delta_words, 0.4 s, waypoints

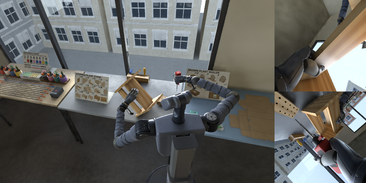R 275 1063 1352, -24 10 96, -92 29 -26, 0, tips 24 34 125, 21 48 113, 5 33 94, -8 31 94, -26 43 104. L -94 1127 1240, 41 -13 90, -54 76 35, 11, tips 15 -32 124, 20 -58 125, 3 -59 125, -13 -58 121, -28 -57 109. Base. Camera 2225, -5 67 74, 100 8 0

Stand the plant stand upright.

R right 1 up 1 near 1 tipaway 0t497520495i499485491m501493483r502494491l510493495 L left 38 down 4 away 30 tipnear 6 tipright 8 close 11t507448463i499525487m501511496r501507498l501504499 B500500500
